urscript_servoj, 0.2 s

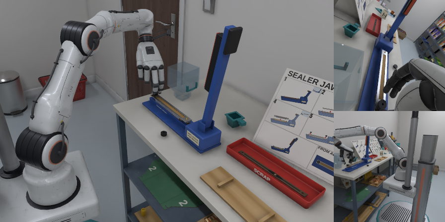R joints -40 35 65 -77 139 86, 550 283 96, 0 0 -100, -19 -98 0, 37, tips 21 37 177, 34 95 178, 9 96 178, -14 57 90, -30 56 82. Torso joints 354. Base. Camera 98 -782 670, 37 77 -52, 90 -43 1
servoj([-0.7009, 0.6056, 1.1427, -1.3375, 2.4263, 1.5009])
rq_move(186)
set_thumb([0.021, 0.037, 0.177])
set_index([0.034, 0.095, 0.178])
set_middle([0.009, 0.096, 0.178])
set_ring([-0.014, 0.057, 0.090])
set_little([-0.030, 0.056, 0.082])
set_torso([0.354])
set_base([0.000, 0.000, 0.0000])

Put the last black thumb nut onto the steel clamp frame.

servoj([-0.6897, 0.4805, 1.3110, -1.2792, 2.2643, 1.5117])
set_index([0.034, 0.096, 0.178])
set_ring([-0.014, 0.057, 0.093])
set_little([-0.031, 0.056, 0.083])
set_base([0.000, 0.000, 0.0002])
